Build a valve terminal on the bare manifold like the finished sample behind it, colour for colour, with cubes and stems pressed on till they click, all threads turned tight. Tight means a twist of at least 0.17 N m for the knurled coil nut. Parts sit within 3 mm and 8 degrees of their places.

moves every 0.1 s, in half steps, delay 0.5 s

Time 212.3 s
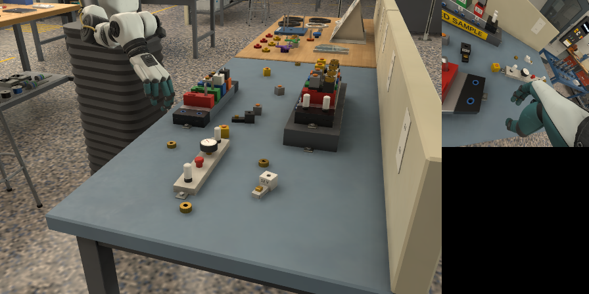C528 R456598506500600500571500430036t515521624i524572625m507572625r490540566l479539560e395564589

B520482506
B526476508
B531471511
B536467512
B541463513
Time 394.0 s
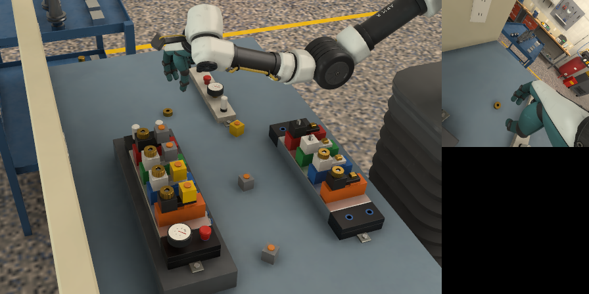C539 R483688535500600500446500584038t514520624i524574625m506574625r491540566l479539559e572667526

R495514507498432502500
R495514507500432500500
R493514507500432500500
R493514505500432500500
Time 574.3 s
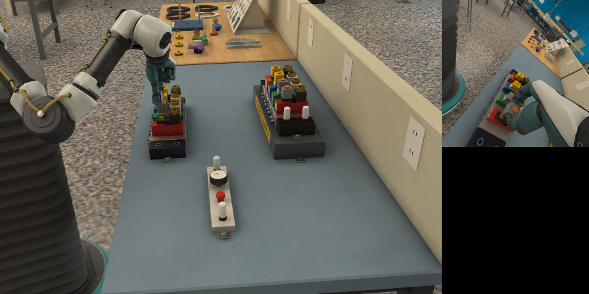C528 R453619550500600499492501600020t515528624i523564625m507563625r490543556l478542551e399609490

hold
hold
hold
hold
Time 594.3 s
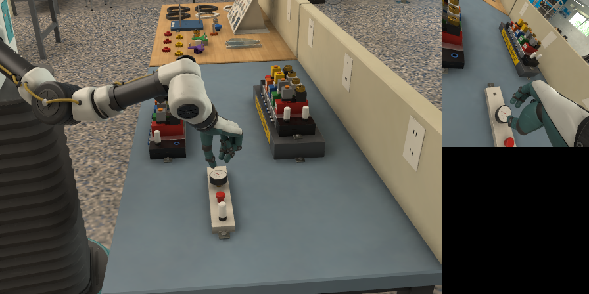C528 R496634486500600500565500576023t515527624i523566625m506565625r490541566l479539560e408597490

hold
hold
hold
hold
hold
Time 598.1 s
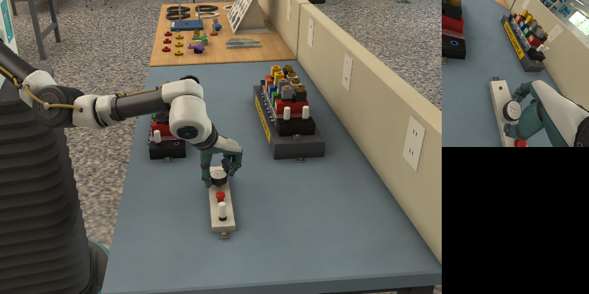C528 R496646486500600500565500576053t515513624i523581625m506581625r490541566l479539560e407600491

Rt500504500i500495500m500495500
Rt499500500i501500500m501500500
Rt500511498i500496499m500496498r500500499l500500499
Rt502522495i499491498m500491497r500500497l500500497
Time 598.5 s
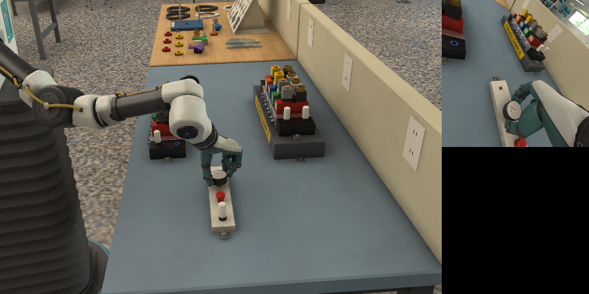C528 R496646486500600500565500576042t515518624i523575625m506575625r490541566l479539560e407600491

Rt503529492i498487497m499487495l501500497
Ri498487497r500500497
Rt503527492i498485496m500485495r500500497l501501497
hold
Rr500500497l500500498
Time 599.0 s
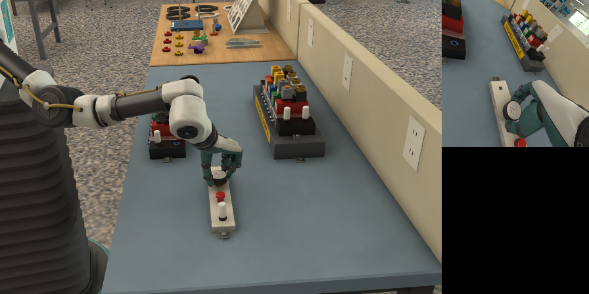C528 R496646486500600500565500576039t515519624i524573625m506572625r490541565l479539559e407600491

Ri498485497l500500498
Rt502528492r500501497l500500498
hold
hold
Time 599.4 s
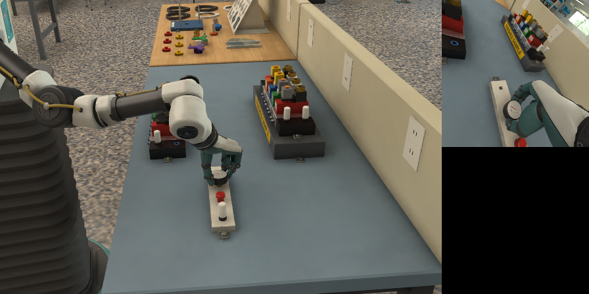C528 R496646486500600500565500576036t515521624i524572625m506571625r490541562l479539556e407600491

R495468504r499501499l500501499
R493438508
R482426524500504500500
R469432543500508500500r500501499l500501499
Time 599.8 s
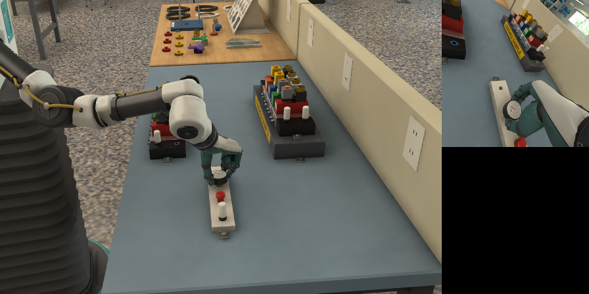C528 R496646486500600500565500576036t516521624i524572625m506571625r490541558l479540553e407600491

R456442562500512500500
R446450578500516500500
R439456591503518501500
R437458596503518501500
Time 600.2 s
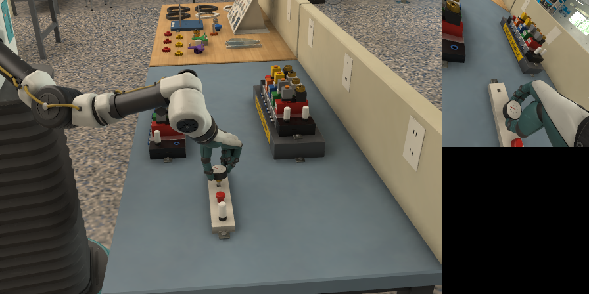C528 R496641487500600500565500576036t516521624i524572625m506571625r490542557l479540552e406600490

R437456598501518502500
R439456597500518500500
R438456595500518500500
R439458592501518502500
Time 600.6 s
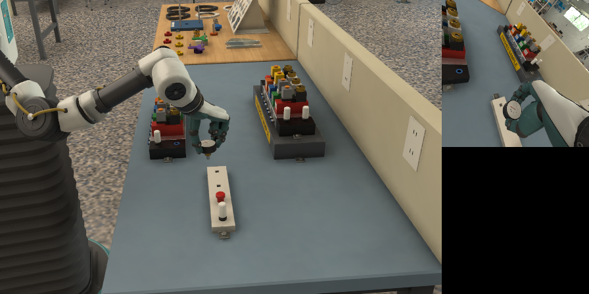C528 R490630496500600499570500571036t516521624i524572625m506571625r490543556l478541551e398607485

R449462579501516502500
R459470563500512500500
R474480539500508500500
R488490517
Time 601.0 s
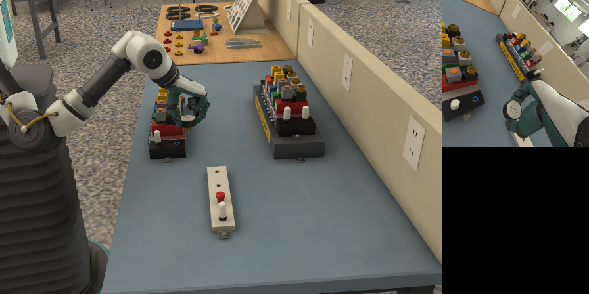C528 R475621517500600500580500560036t516521624i524572625m506571625r490543556l478541551e392615488

R495494504
hold
hold
hold
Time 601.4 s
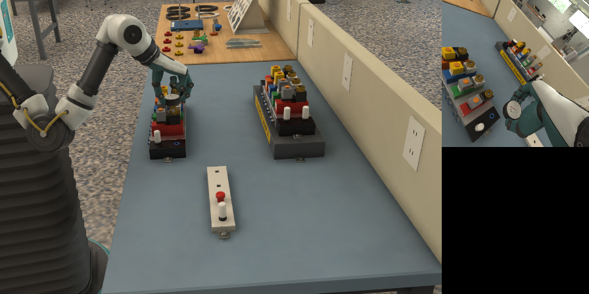C528 R465614533500600500586500550036t516521624i524572625m506571625r490543556l478541551e393623506

hold
R499496503
R501498502
Ri498485496m499487496
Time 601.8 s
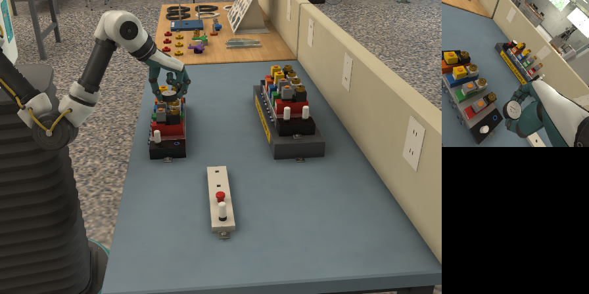C528 R463613535500600500587500549036t516521624i524572625m506571625r490543556l478541551e393624510

hold
hold
B500503504
B501510516
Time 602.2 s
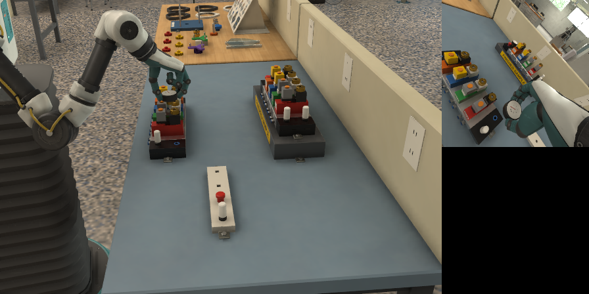C528 R463613535500600500587500549036t516521624i524572625m506571625r490543556l478541551e393624510

B502520533
B502530549
R498494514 B503537560
B503540565
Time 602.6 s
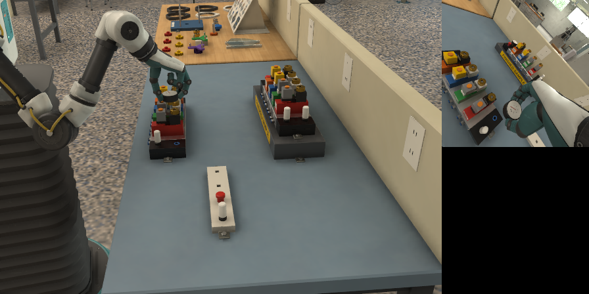C528 R464613535500600500587500549036t516521624i524572625m505571625r490543556l478541551e393624510

B503541565
B502537559
B502530550
B501520535
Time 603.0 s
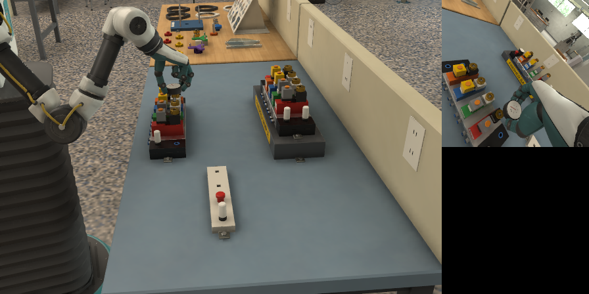C528 R465613554500600501582500557036t516521624i524572625m505571625r490543556l478541551e397624525

B501510517
hold
hold
hold
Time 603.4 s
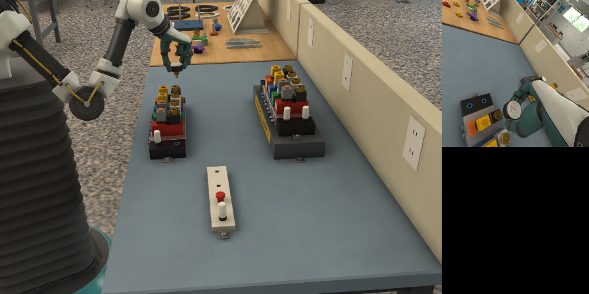C528 R461613599500600500570500571036t516521624i524572625m505571625r490543556l478541551e401624555

hold
hold
hold
hold
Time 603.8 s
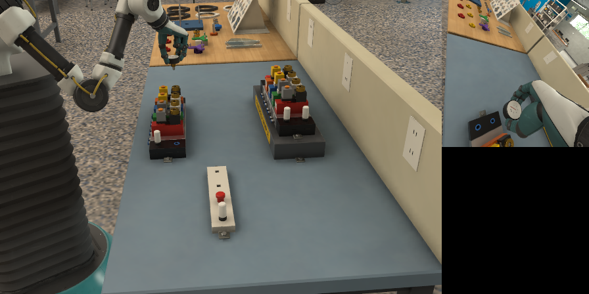C528 R458613613500600500565500576036t516521624i524572625m505571625r490543556l478541551e401624564

hold
hold
hold
hold
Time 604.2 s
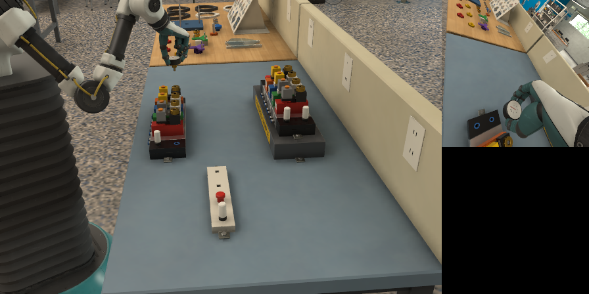C528 R458613612500600500565500576036t516521624i524572625m505571625r490543556l478541551e401624565

hold
hold
R496500502
R496518500
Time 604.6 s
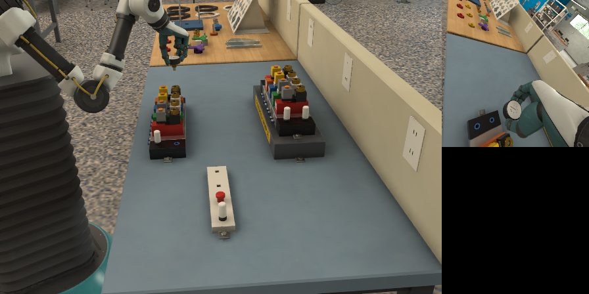C528 R458613612500600500565500576036t516521624i524572625m505571625r490543556l478541551e401624565

R496542500
R496556497500498500500
R496558497
R496560497
R495560498
R496554500
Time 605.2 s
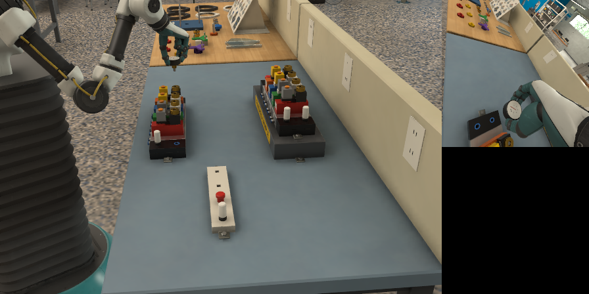C528 R458614612500600500565500576036t516521624i524572625m505571625r490543556l478541551e400625564

R496544500
R497530499499498498500
R497518499
R498512501
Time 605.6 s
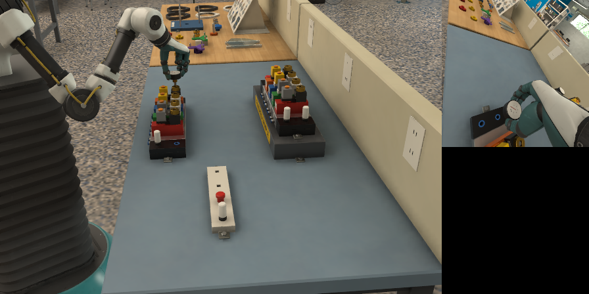C528 R458627612500600500565500576036t516521624i524572625m505571625r490543556l478541551e393629560

R496514502
R496516502
R498514501
hold
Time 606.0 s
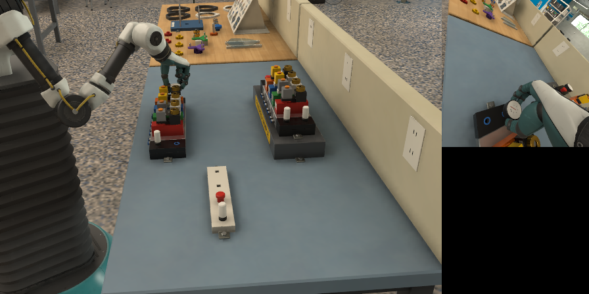C528 R458637611500600500564500577036t516521624i524572625m505571625r490543556l478541551e387632558

hold
hold
R496504502t502526493m501488496
R496508502t502524494i498486497m501489497
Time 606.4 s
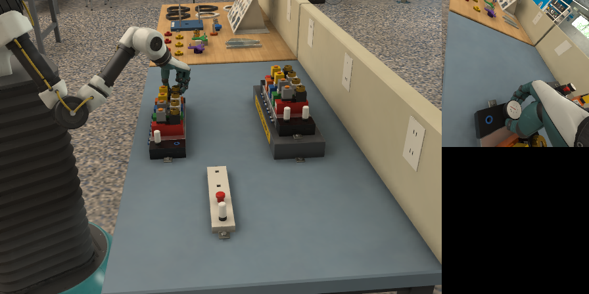C528 R458640611500600500564500577036t515521624i524572625m505571625r490543556l478541551e385633557

R496514502i498487497
R496520502t502523494
R496524502i498488497m500490497
R498528501t503525494i499488497m499488496
